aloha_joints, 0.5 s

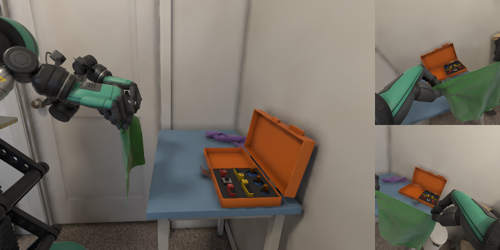R joints 20 37 -17 136 25 -75 48, 481 -124 1015, 30 33 -89, 95 -3 31, 0, tips 14 38 126, 25 49 125, 7 51 127, -10 43 56, -22 41 51. L joints 22 25 -27 134 10 -81 48, 477 71 1001, 31 -30 -90, -95 -4 -31, 0, tips 14 -38 126, 25 -49 125, 6 -52 127, -10 -43 56, -22 -42 51. Torso joints 272. Base. Camera 584 -630 1175, 11 94 -31, 99 -11 3
[0.388, 0.436, -0.467, 2.344, 0.177, -1.411, 0.829, 0.00, 0.014, -0.038, 0.126, 0.025, -0.049, 0.125, 0.006, -0.052, 0.127, -0.010, -0.043, 0.056, -0.022, -0.042, 0.051, 0.356, 0.639, -0.305, 2.367, 0.434, -1.308, 0.833, 0.00, 0.014, 0.038, 0.126, 0.025, 0.049, 0.125, 0.007, 0.051, 0.127, -0.010, 0.043, 0.056, -0.022, 0.041, 0.051, 0.272, 0.000, 0.000, 0.000]

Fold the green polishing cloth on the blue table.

[0.311, 0.449, -0.485, 2.253, 0.128, -1.250, 0.830, 0.00, 0.016, -0.053, 0.121, 0.022, -0.042, 0.123, 0.005, -0.043, 0.122, -0.011, -0.043, 0.056, -0.022, -0.042, 0.051, 0.262, 0.633, -0.336, 2.302, 0.357, -1.167, 0.819, 0.00, 0.016, 0.054, 0.121, 0.022, 0.043, 0.123, 0.006, 0.044, 0.123, -0.010, 0.042, 0.056, -0.021, 0.041, 0.051, 0.272, 0.000, 0.000, 0.000]
